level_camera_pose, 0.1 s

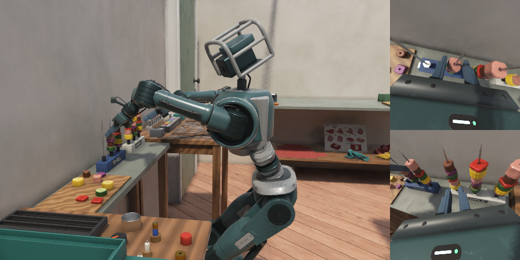R -254 314 1769, -84 50 -21, -24 1 97, 16. L -381 335 1518, -68 73 11, 17 0 99, 38. Base. Camera 1264, 0 21 98, 100 0 0
R436578692416550479476501597016 L405584630432573511517500599038 B500500500

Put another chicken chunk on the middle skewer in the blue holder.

L405584630432573511517500599049
